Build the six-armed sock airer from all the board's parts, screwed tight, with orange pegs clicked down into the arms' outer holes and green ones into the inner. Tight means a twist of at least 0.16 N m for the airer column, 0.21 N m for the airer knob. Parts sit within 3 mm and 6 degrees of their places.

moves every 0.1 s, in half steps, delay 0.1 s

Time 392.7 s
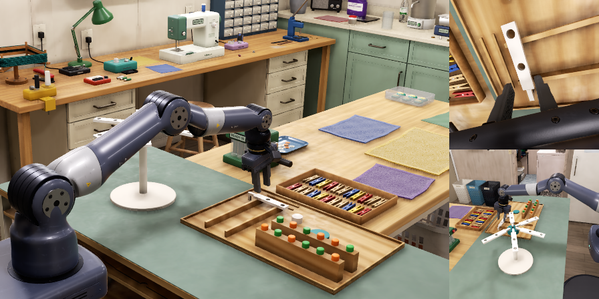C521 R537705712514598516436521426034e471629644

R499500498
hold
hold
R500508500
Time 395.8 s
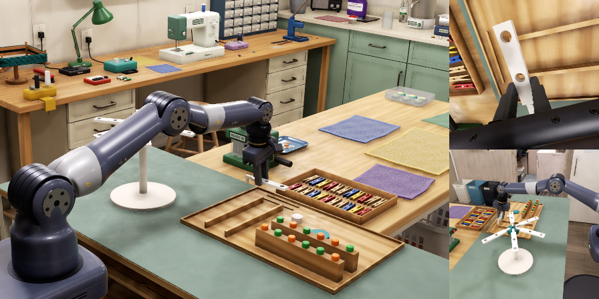C521 R535694713511598516447519418023e470625643

R463380486496460502500
R461380487496460502500
R456380492498458501500
R447384496498454501500
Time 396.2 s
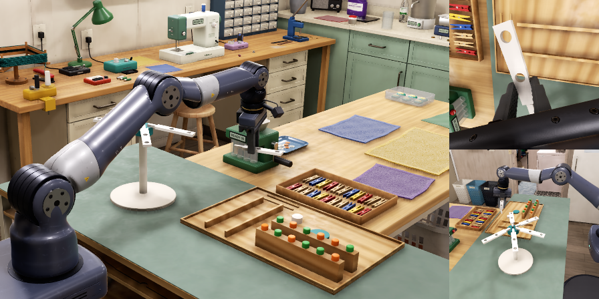C521 R526668711505599516474517405023e465612640

R431394504498452501500
R416414513499450503500
R398436528499446503500
R389460536501448502500
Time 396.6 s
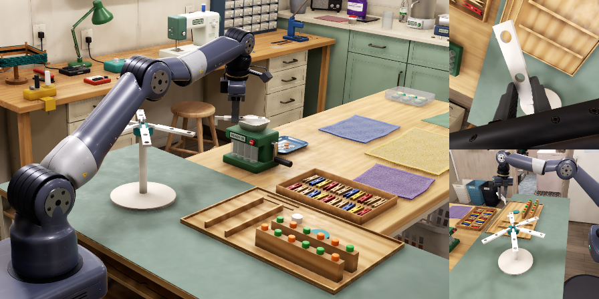C521 R508649714498599516512516402023e457604640

R385486543502454504500
R384502545504456503500
R386516549504458503500
R388516548504460503500
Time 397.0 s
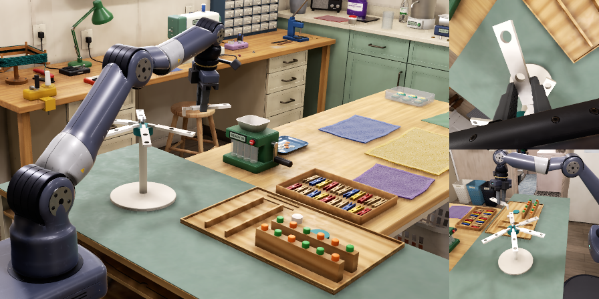C521 R487649723492599515540517410023e449600642

R399516543504466503500
R413514536504470500500
R435512526504476500500
R454512519503484501500
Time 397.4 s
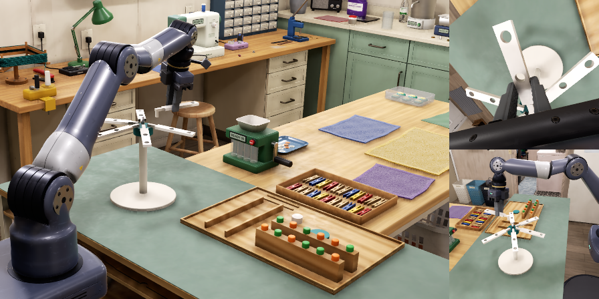C521 R466652733488598515561519423023e440599646

R472516511501490502500
R486516504
R495510498503498501500
hold
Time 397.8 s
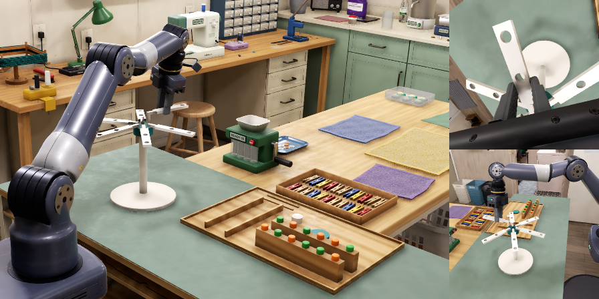C521 R461656736486598515566520428023e437600648

hold
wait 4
R502496495
hold
hold
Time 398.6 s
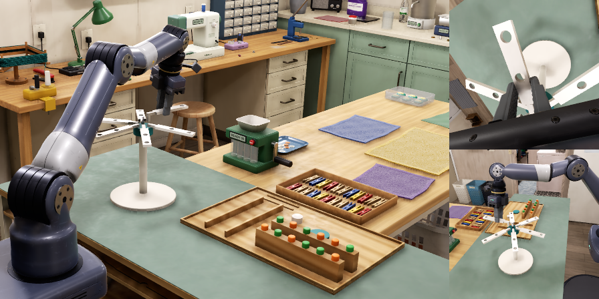C521 R461656735486598516566521428023e437600648

hold
R501500497
R500502496
R502504495501502502500
R501504493
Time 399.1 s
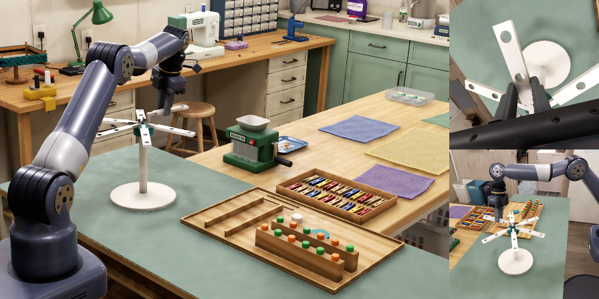C521 R461657735486598516566521428023e437600648

R502506495
R500508496
R500510496
R500510496
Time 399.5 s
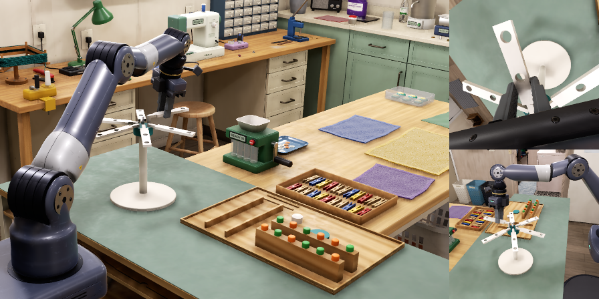C521 R461658735485598516565522427023e437599647

R501508497
R501508497
R500510496
R498510496502500499500
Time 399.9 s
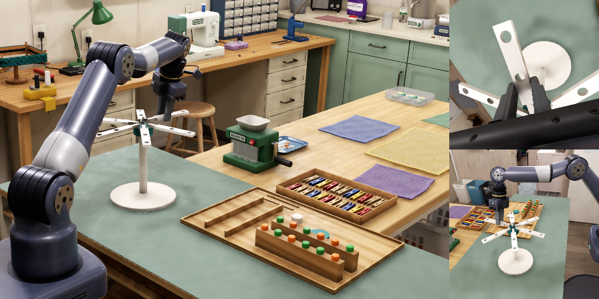C521 R461661735485598516565522427023e438599647

R499508498
R501508497
R500508496
R501498497
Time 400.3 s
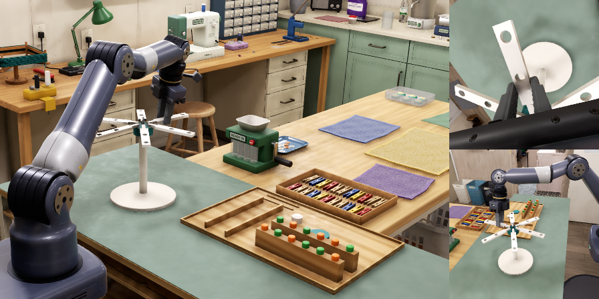C521 R461663735485598516565522428023e437599647

hold
hold
hold
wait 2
R500498496500500500511
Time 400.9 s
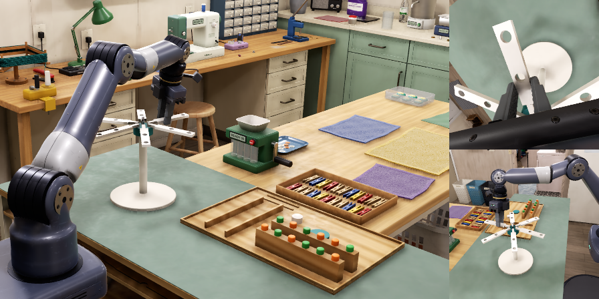C521 R461663735485598516565522428023e437599647

hold
hold
hold
R498496496
R498480496
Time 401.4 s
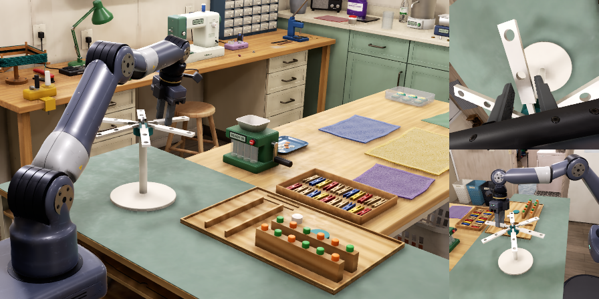C521 R461663735485598516565522428034e437599647

R502462495500500500536
R526446481501502497500
R556442463500504496500
R585450445499506494500
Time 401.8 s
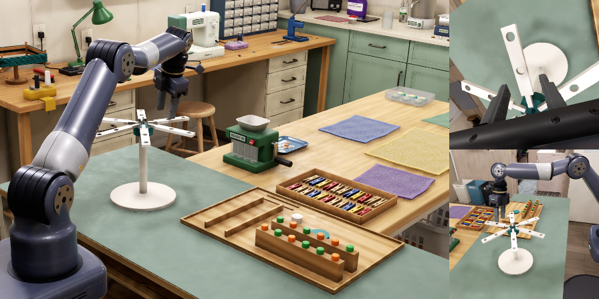C521 R465655732487598516565521427052e438598646

R602470435498508492500
R612484428498508492500
R611490426500508491500
R611496426500508491500
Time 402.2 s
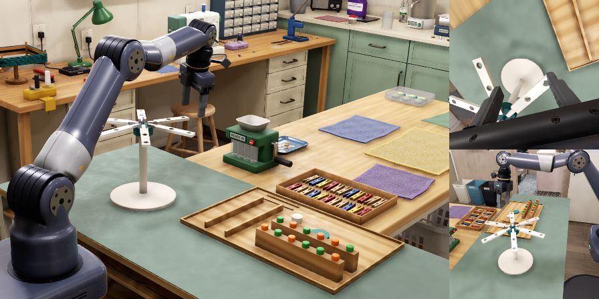C521 R487649718493598516562517423070e445594639

R609496427499506489500
R610498429498506490500
R612498428498508492500
R614500427500508491500
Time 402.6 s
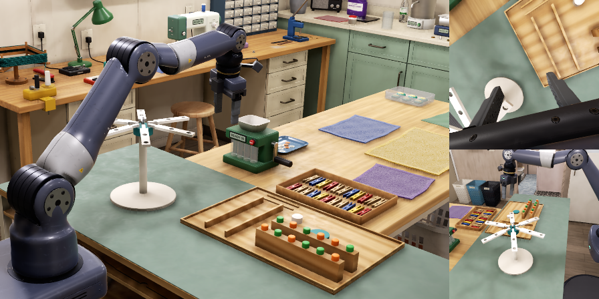C521 R511649703501599516559512420070e453594632

R611500426499508489500
R609502427499508489500
R610506429500508491500
R607520430501508488500
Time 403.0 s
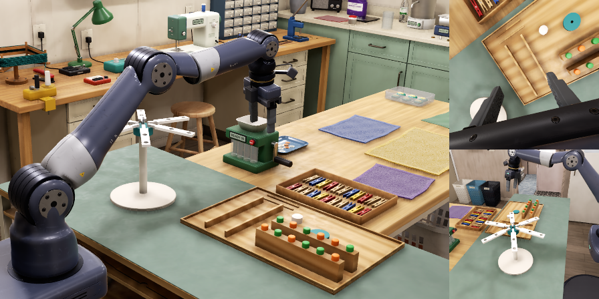C521 R536649687508598515555508417070e464598626

R603538432501508488500
R591560440501508488500
R582584448501510488500
R561600460501510488500
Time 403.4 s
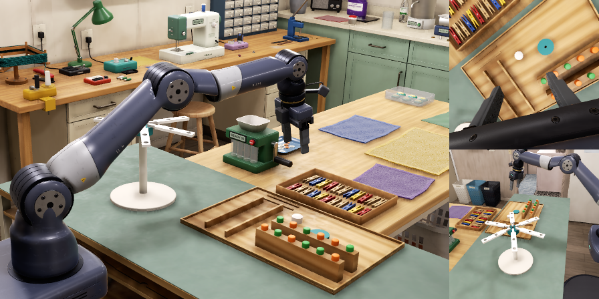C521 R559662672518597515549505413070e476607621

R546614470501510488500
R532622478501508488500
R525624484501506488500
R519610484500506491500
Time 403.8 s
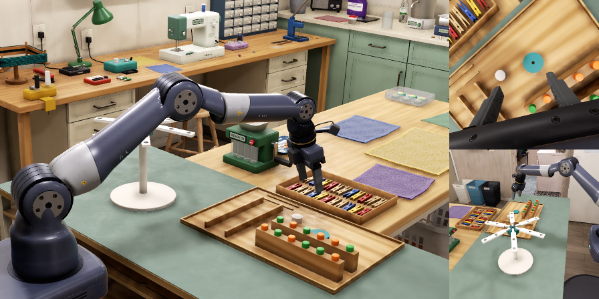C521 R568688667526595515544502410070e480612620

R516596486501506493500
R514572491502504495500
R509550496500504496500
R506536499
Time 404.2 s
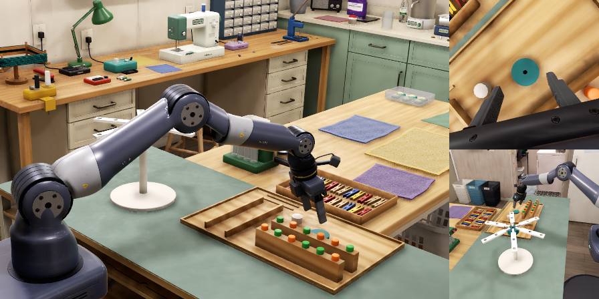C521 R572705665531594514541500409070e484619621

R504530500
R504516500
hold
hold
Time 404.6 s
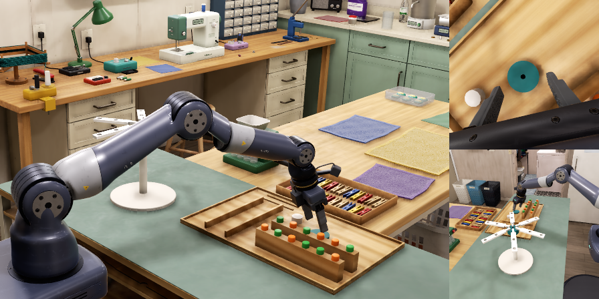C521 R573709665531594514541500409070e485622621

hold
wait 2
R496498502
hold
hold
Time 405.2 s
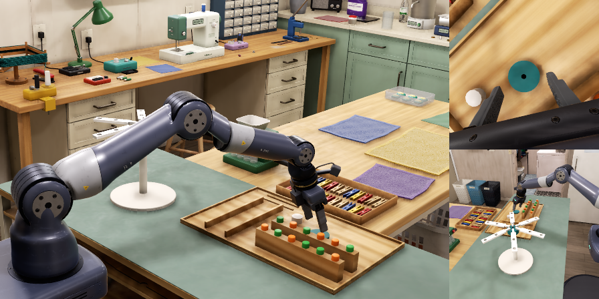C521 R572709666531594514541500409070e485622621

R499498498
hold
R500502500
R504514500
R508526503
R511532504
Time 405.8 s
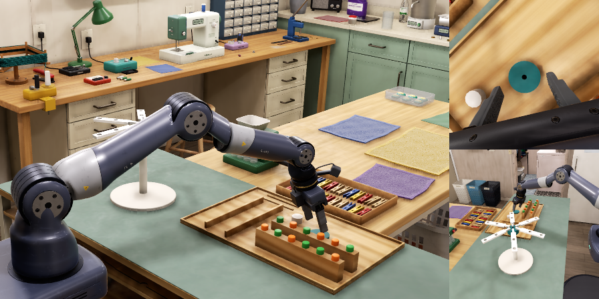C521 R573710666531594514541500409070e485623622

R509530505502498499500
R508524503
R505516502
hold
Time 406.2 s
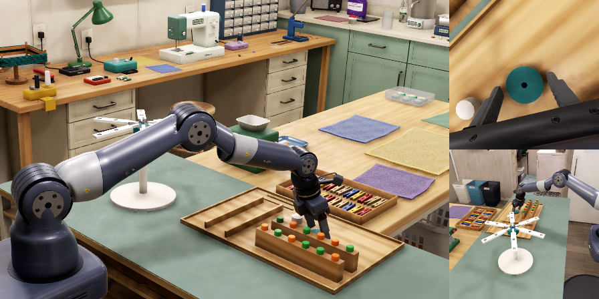C521 R575718667531594515541500409070e488631623

hold
R499498498500500500460
R499498498500500500460
R499498498500500500460
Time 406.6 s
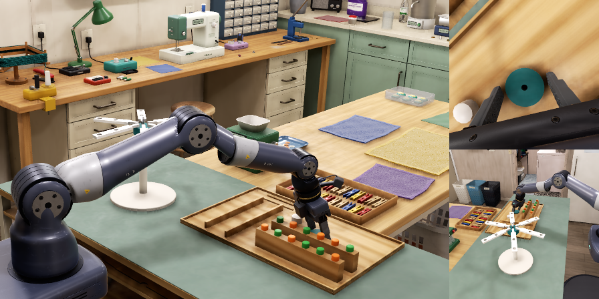C521 R576718667531594515541500409068e488631623

R497498499500500500460
R497498499500500500490
R497498499500500500490
R499498498500500500490
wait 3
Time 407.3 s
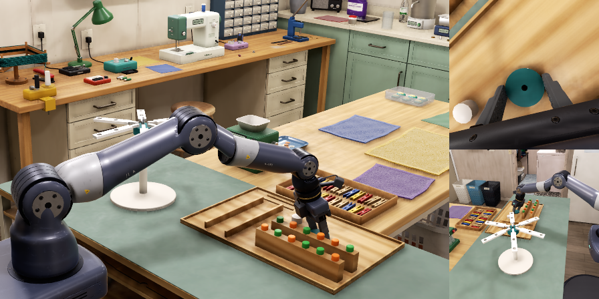C521 R576718667531594514541500409057e488631623

hold
R497478499
R494456501
R468436513500494500500
R439430526498488501500
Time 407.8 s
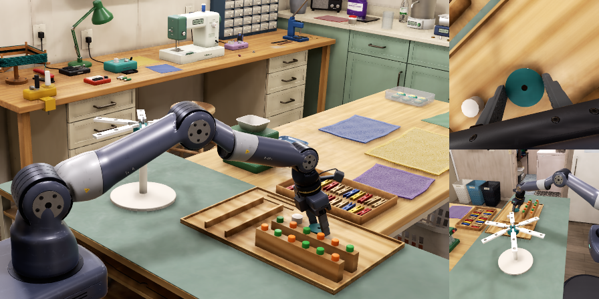C521 R575712667531594515542500409057e487628622

R416422537498486501500
R404424540499482503500
R399424543499480503500
R399426543499482503500
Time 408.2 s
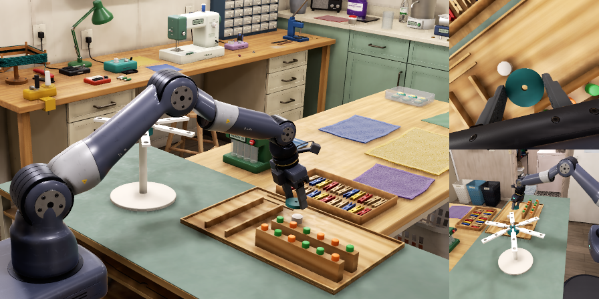C521 R554695677528594518554500416057e473606624

R396424546499482503500
R398424546499480503500
R401426544501480502500
R399424543500480500500
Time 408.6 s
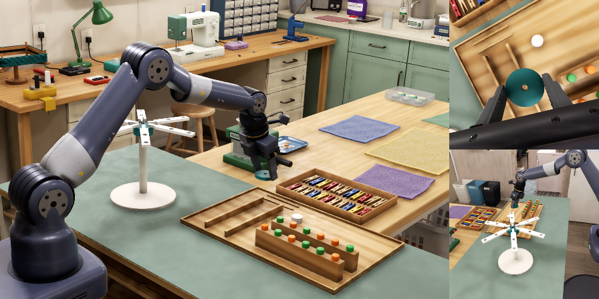C521 R532678687524595521566500424057e458592624

R400426542498480501500
R400424545499480503500
R401426544501482502500
R400428542503482501500
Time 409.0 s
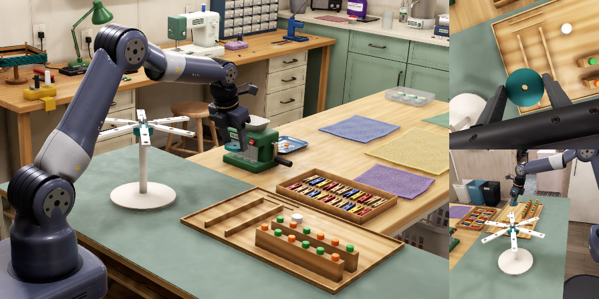C521 R513664696521595523575500433057e448585623

R397432544500480500500
R395436545500480500500
R392444548503480501500
R388454548503480501500
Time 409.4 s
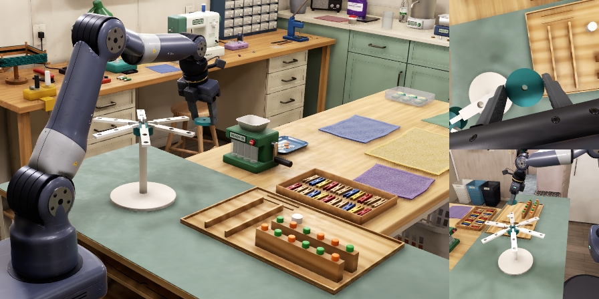C521 R487649708517595527585500447057e434578621

R384470550502480499500
R382482551502480499500
R390496547502480499500
R401502544503484501500
